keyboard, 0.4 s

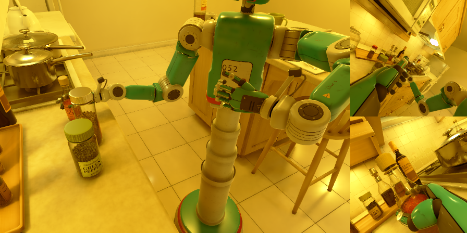R -321 388 588, -37 3 -93, -92 -9 37, 24, tips 10 16 80, 14 57 84, 3 42 82, -8 51 80, -18 58 72. L 125 225 439, -16 0 99, 99 0 16, 0, tips 43 -63 53, 15 -53 69, 3 -56 73, -9 -51 69, -21 -45 60. Camera 463, 1 59 81, 100 -2 0

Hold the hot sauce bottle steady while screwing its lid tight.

R> a4 f6 w1 e1 z9 thumb -2 -34 11 index -1 16 -1 middle 0 13 2 ring 0 6 0 little 0 8 -2 L> d1 w1
